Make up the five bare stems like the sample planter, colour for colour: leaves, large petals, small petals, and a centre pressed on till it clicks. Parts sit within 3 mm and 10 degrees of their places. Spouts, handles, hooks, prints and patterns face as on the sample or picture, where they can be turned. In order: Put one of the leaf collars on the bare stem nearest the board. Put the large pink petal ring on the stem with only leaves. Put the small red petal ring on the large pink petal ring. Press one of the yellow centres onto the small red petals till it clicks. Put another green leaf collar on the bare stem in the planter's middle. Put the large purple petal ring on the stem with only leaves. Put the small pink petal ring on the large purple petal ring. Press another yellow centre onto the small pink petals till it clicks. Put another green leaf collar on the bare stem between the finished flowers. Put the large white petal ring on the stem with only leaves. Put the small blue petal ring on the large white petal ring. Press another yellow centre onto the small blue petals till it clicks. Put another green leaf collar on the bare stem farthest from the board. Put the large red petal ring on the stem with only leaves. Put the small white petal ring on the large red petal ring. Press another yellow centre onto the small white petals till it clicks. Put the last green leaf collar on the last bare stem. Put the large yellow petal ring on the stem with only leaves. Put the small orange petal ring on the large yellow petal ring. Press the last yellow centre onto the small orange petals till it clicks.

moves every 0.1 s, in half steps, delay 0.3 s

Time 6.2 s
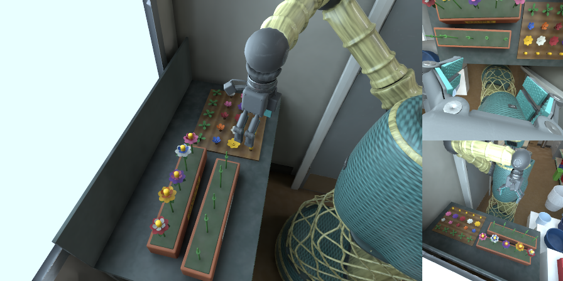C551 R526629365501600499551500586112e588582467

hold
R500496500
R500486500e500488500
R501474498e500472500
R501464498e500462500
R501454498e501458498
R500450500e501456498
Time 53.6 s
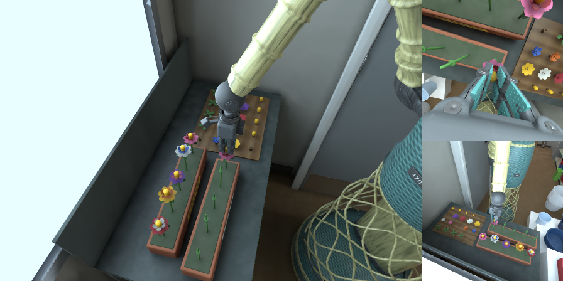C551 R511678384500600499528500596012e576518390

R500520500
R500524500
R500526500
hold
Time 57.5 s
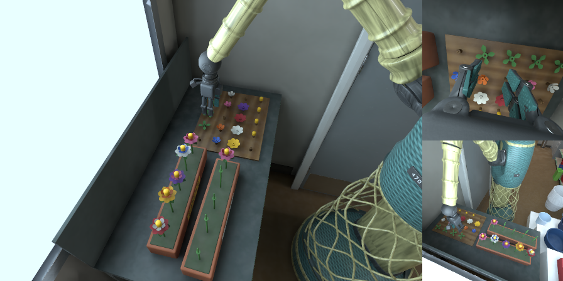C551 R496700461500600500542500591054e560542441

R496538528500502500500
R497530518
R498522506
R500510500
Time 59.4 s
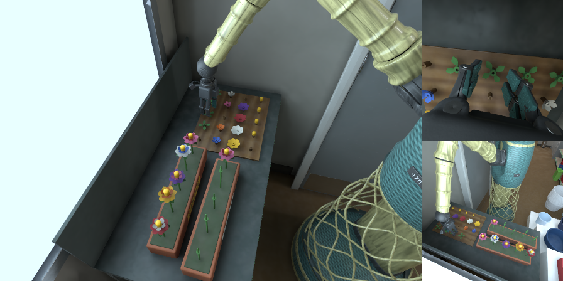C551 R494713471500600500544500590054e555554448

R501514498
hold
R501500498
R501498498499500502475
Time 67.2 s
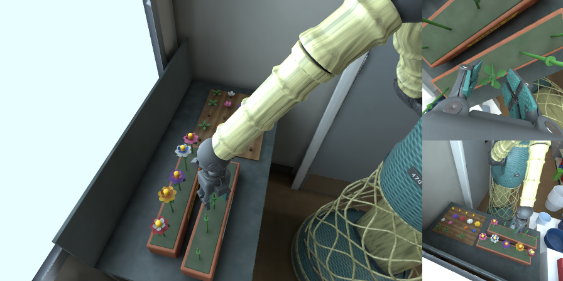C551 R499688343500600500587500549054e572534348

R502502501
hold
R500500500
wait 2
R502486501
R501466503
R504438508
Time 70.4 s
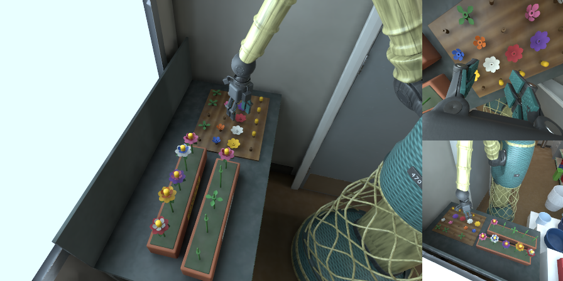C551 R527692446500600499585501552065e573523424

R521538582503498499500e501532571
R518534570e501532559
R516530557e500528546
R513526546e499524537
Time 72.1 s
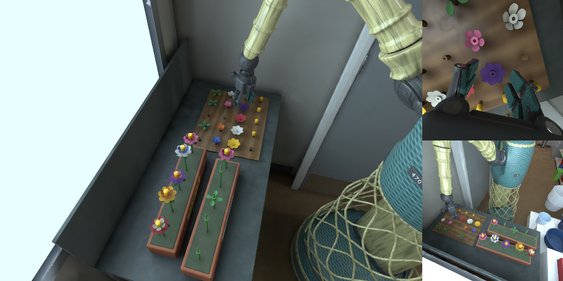C551 R536714480500600500585500553065e570543459

hold
hold
R503498499499500502473
hold
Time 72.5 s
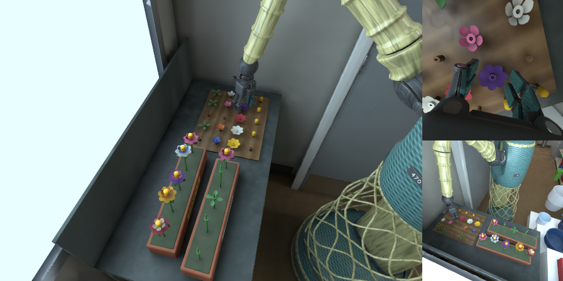C551 R536718480500600500585500553065e568545459

hold
hold
hold
hold
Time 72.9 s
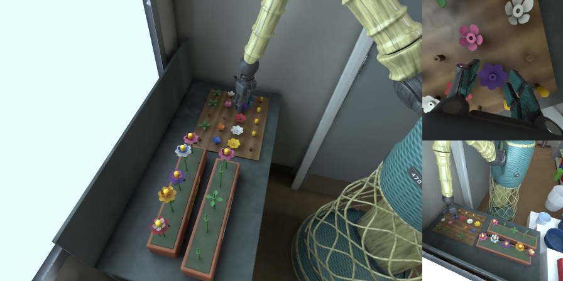C551 R537717480499600500585501553051e569545460

hold
hold
R500490500
R499478496
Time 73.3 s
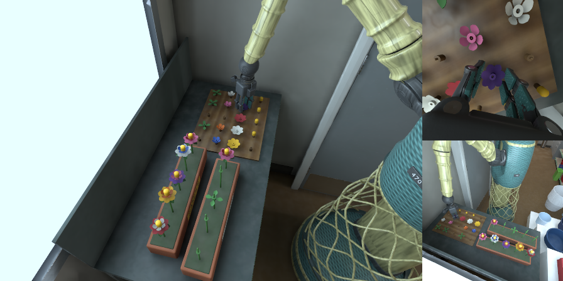C551 R537717480499600500585501553042e569545460

R496462480
R490450464500498500500
R483440440501496498500
R477436419501496498500
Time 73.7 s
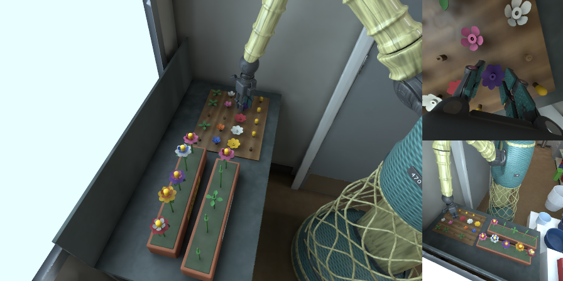C551 R536714479499600500585501553041e571541458

R474438410500496500500
R473440406498494499500
R473444406498494499500
R473448406498494499500
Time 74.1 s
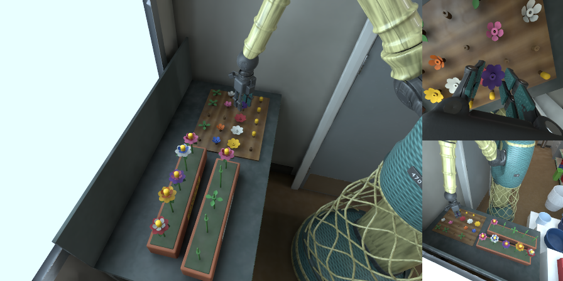C551 R533703468500600501584500554041e572533446

R471450403498494499500
R470452403500492500500
R470454401500492500500
R471456399498494499500
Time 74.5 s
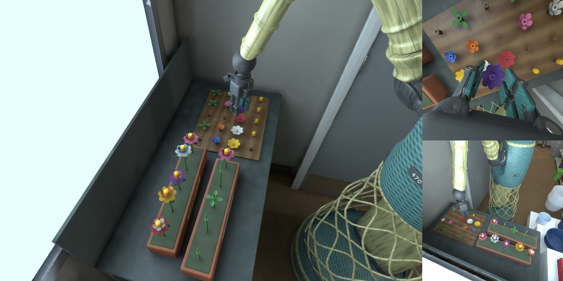C551 R526689445500600500581500559041e575521424

R471458399497494501500
R470460401499492502500
R470462401500492500500
R469464396498492499500
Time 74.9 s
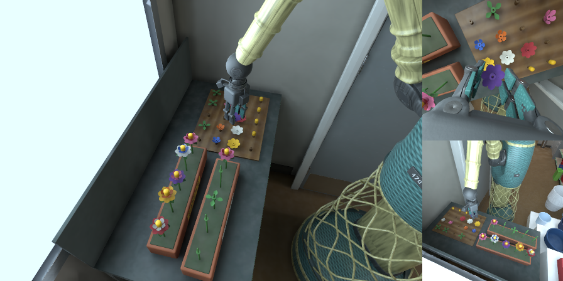C551 R519680423500600500578500563041e578516406

R469468396498494499500
R467470398498494499500
R468474394497492501500
R468476394499492502500
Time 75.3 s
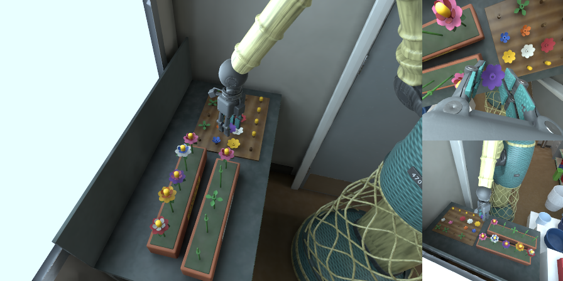C551 R513672403500600501574500567041e580514394

R469480396500494500500
R471486397498494499500
R471494405
R472500414497496501500
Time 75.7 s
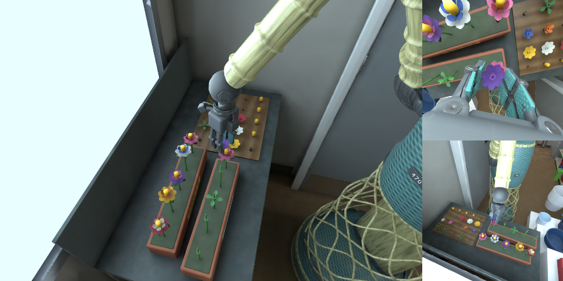C551 R505666377500600501570500571041e582515375

R479508426499496502500
R481514440
R485522453500498500500
R490528465498498499500
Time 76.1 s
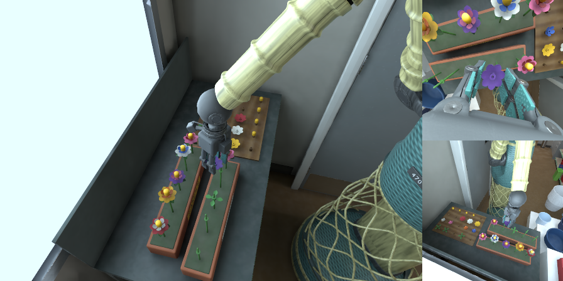C551 R499665359500600500568500573041e581518367

R494530479
R497526491
R499514496
hold
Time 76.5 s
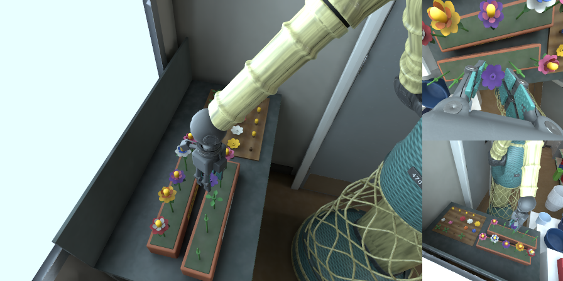C551 R496669348500600500567500574041e578523360

hold
hold
R508502494500498500500
R514506488
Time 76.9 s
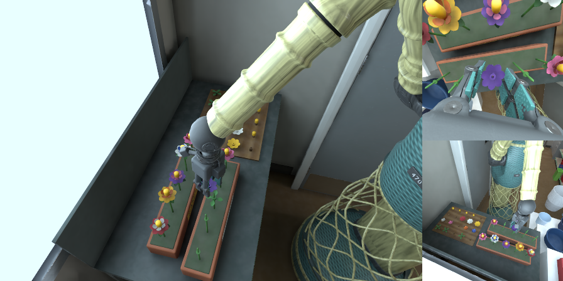C551 R496673347500600500567500574041e576525359

R515510484
R515510486
R509514490
R506516495
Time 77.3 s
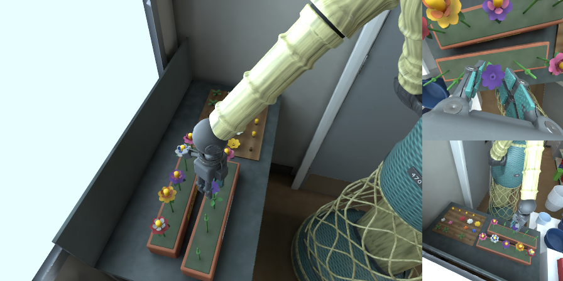C551 R498674345500600500566500575041e576525358

R503520499
R500520500
R500512500
hold
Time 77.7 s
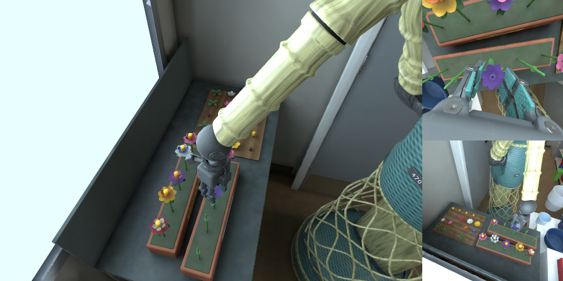C551 R499677343500600500566500575041e576526356

hold
R500508500
R500514500
R500518500
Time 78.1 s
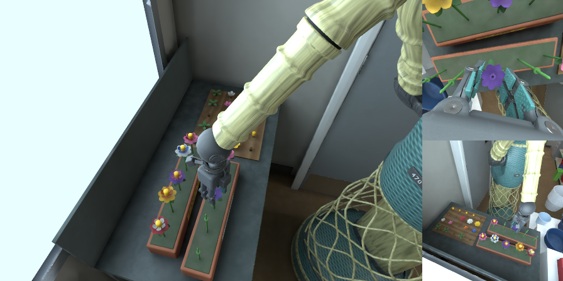C551 R499680343500600500566501575042e574527356

R500518500
R502516501
R500510500
hold
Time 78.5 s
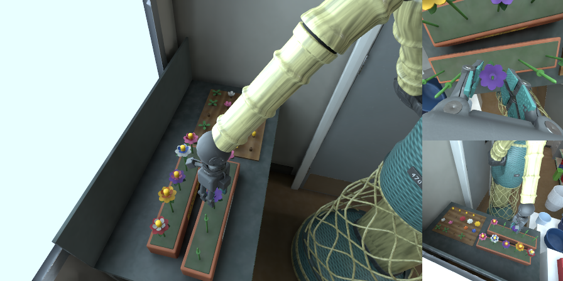C551 R499683343500600500566500575049e572530356

R500500500500500500515
hold
hold
hold
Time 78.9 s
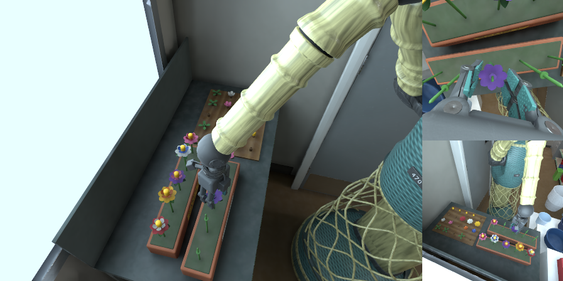C551 R499685343500600500566500575051e571530356

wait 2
R500484500
R502464501
R503438509
R506420523500502500481
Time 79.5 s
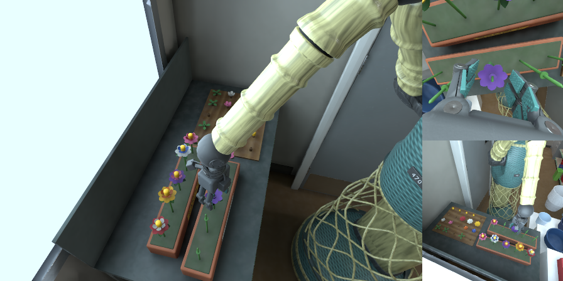C551 R499685343500600500566500575065e571530356

R507428550
R508450574500502500500
R510474595501502498500e511472564
R513494607501504498500e499482569
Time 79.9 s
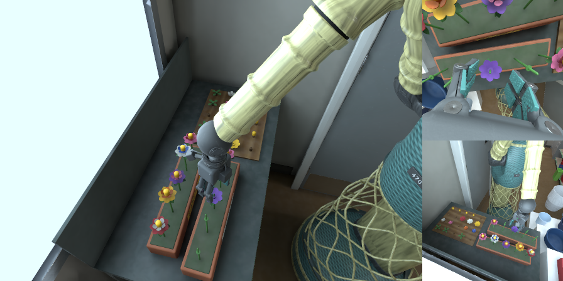C551 R500670347499600499567501574056e580521361

R514508611500504500500e492488567
R512516609502504501500e489494563
R513522607503504499500e485500562
R513524607503504499500
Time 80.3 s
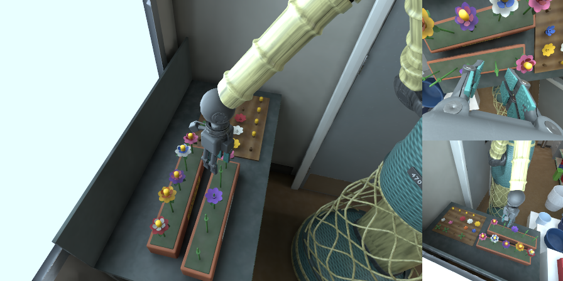C551 R502666365500600499568501573046e582517372

R512526609502506501500
R512528609
R515530607500504500500
R513532607500506500500
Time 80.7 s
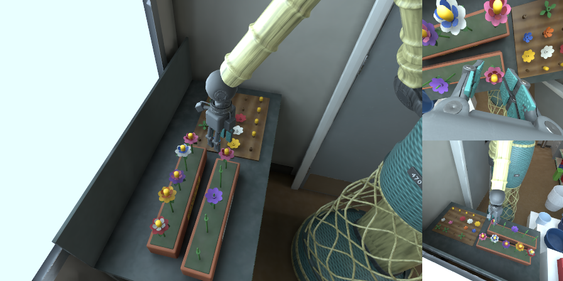C551 R505670389500600500570500571046e579516387

R513532607503506499500
R513532607503504499500
R512532604502504501500
R511534606502506501500
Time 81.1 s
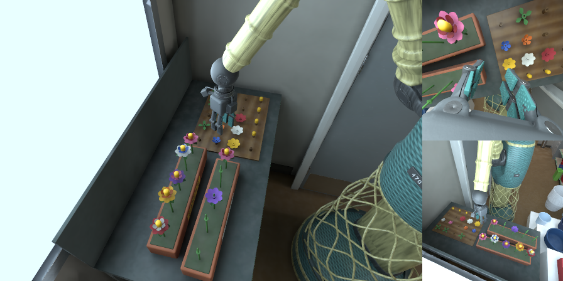C551 R509678416500600499574501568046e574519407

R512534604
R512536602502504501500
R512538602502504501500
R513540600502504501500
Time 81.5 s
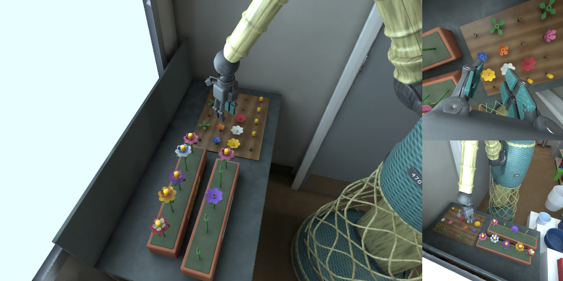C551 R511685440500600500576500565046e571525423

R513542598500504500500
R511542593500504500500
R510542581502504501500
R508540569
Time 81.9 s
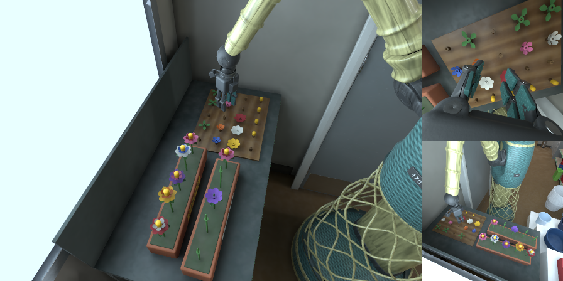C551 R514693460500600500577500563046e569530436

R506538554502502501500
R506538542e494534540
R504536526
R503530516
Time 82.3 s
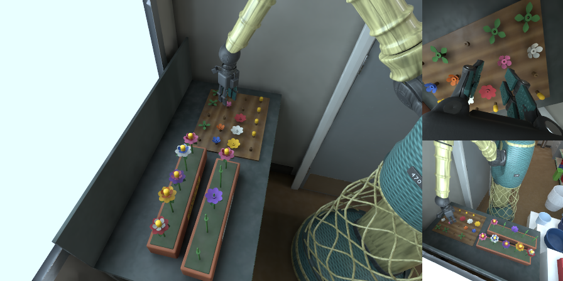C551 R516703480500600500579500561046e568541452

R500516506
R500504500
hold
hold
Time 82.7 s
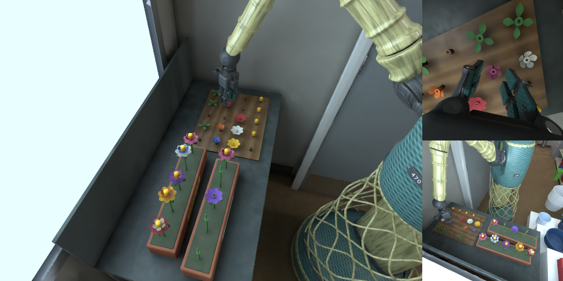C551 R517711485500600500579500561046e566546457

hold
hold
hold
R499496497
hold
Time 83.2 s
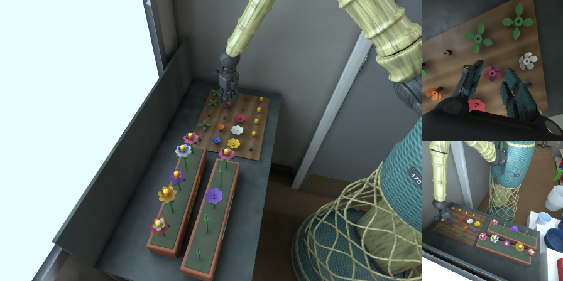C551 R517711486500600500579500561046e566546457

R501498498
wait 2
R503512497500502500500
R506524495
R503526497
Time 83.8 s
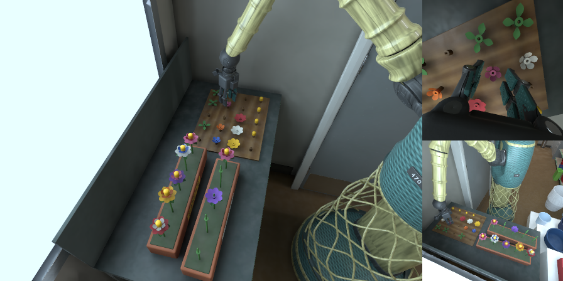C551 R517711485500600500579500561046e566546457

R503520499
R502510501
hold
hold
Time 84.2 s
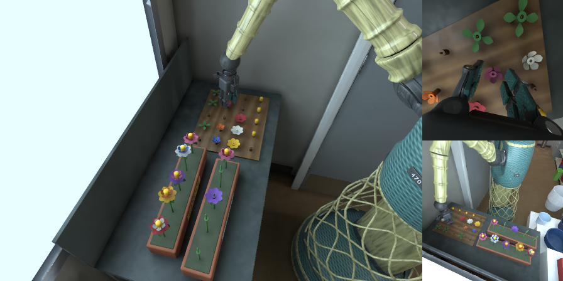C551 R517716485500600500580500560046e564550458

R501498498500500500478
hold
hold
hold
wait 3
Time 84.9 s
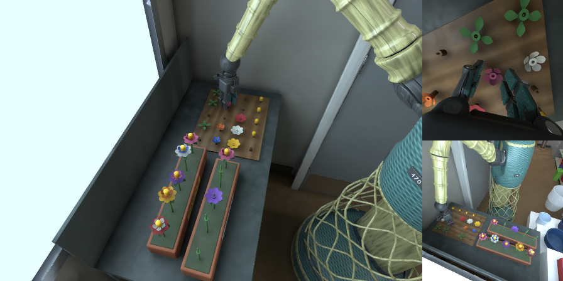C551 R518717485500600500580500560046e564550458

hold
hold
hold
hold
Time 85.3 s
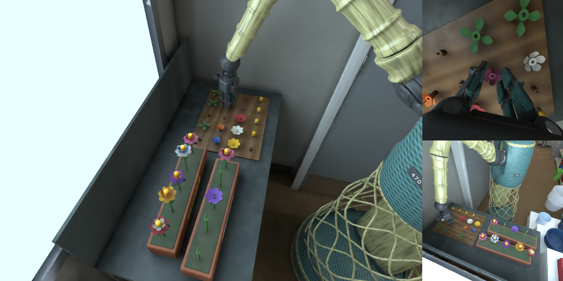C551 R518717485500600500580500560029e564550458

R501490498
R499478496
R498462480
R497452461500498500500
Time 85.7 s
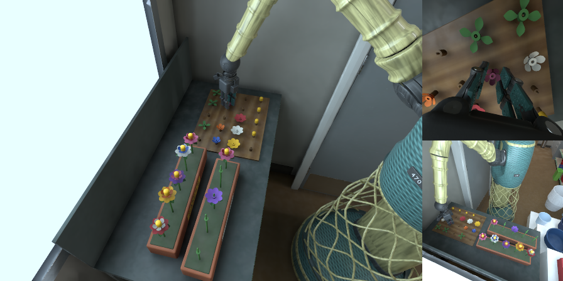C551 R518716485500600500580500560027e564550458

R493444435500494500500
R488442417500490500500
R487444406500488500500
R487446402500488500500
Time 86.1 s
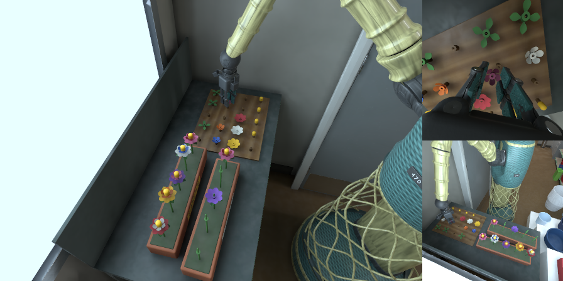C551 R517708479500600500579500561027e566544454

R487450400500488500500
R486452397499486497500
R486454397499486497500
R486454397498486499500
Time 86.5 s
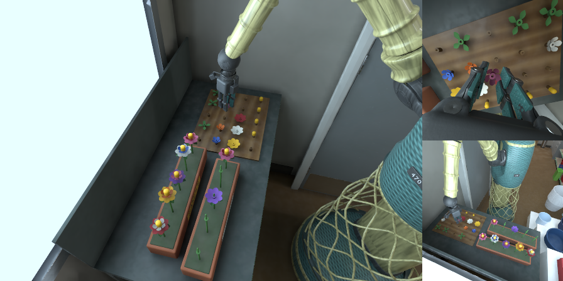C551 R514696459499600501573500568027e568533438

R486456397499484502500
R486458397500484500500e517472445
R486460395498484499500e517476447
R485462395498484499500e517480445
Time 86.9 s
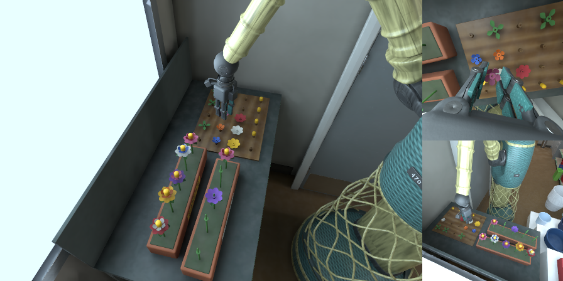C551 R510686436500600500566500575027e570525422

R484464397500484500500
R485464395500484500500
R485466393498484499500
R485468393498484499500
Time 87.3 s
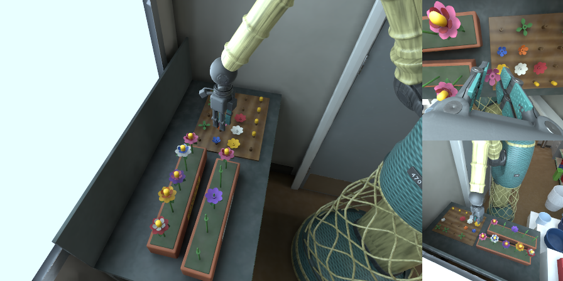C551 R506676410500600501554499584027e575519404

R485470393498484499500
R483474392500486500500
R485478393500486500500
R483480392497486501500
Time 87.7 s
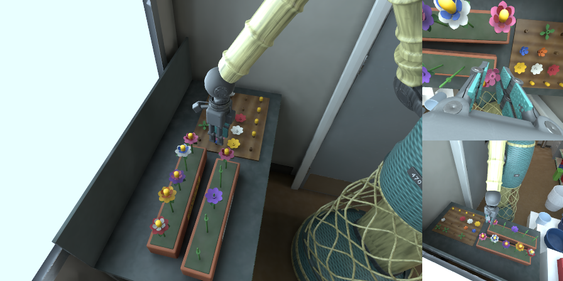C551 R503669387500600501543499590027e578516391

R485486399497488501500
R487492408498490499500
R490502419498492499500
R490508432500494500500
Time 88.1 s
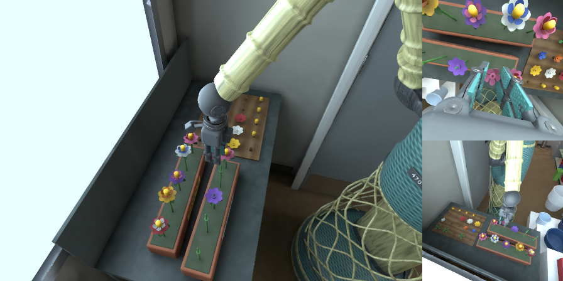C551 R500665366500600500535500594027e579517381

R491516447500496500500
R494522458497496501500
R496526474497496501500
R498528487
